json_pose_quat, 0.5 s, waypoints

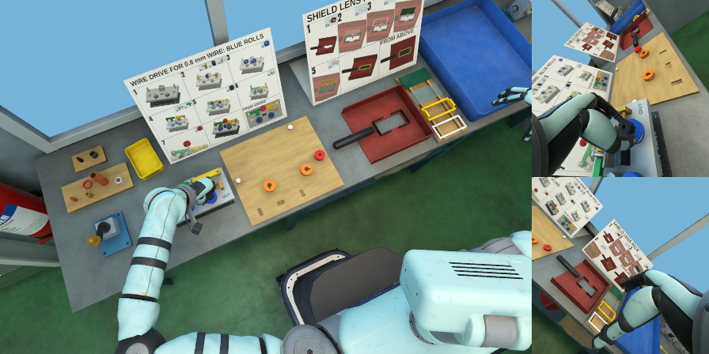R 320 -392 347, 0 0 -100, 100 0 0, 81, tips 13 -10 103, 18 89 104, 3 89 105. L 512 294 102, -1 1 -100, -54 84 1, 15, tips 14 -21 104, 12 -59 105, 6 -38 52. Base. Camera 243 240 966, 28 -13 -95, -42 -91 0
{"right": {"position": [0.320, -0.392, 0.347], "rotation": [0.001, 0.706, 0.708, 0.000], "gripper": 0.081, "thumb": [0.013, -0.010, 0.103], "index": [0.018, 0.089, 0.104], "middle": [0.003, 0.089, 0.105]}, "left": {"position": [0.512, 0.294, 0.102], "rotation": [0.005, 0.282, -0.959, -0.005], "gripper": 0.015, "thumb": [0.014, -0.021, 0.104], "index": [0.012, -0.059, 0.105], "middle": [0.006, -0.038, 0.052]}, "base": [0.000, 0.000, 0.000]}

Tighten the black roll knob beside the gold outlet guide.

{"right": {"position": [0.321, -0.393, 0.347]}, "left": {"position": [0.511, 0.292, 0.102], "rotation": [0.005, 0.704, -0.710, -0.002], "gripper": 0.017, "thumb": [0.014, -0.019, 0.104], "index": [0.012, -0.057, 0.105], "middle": [0.006, -0.037, 0.055]}}
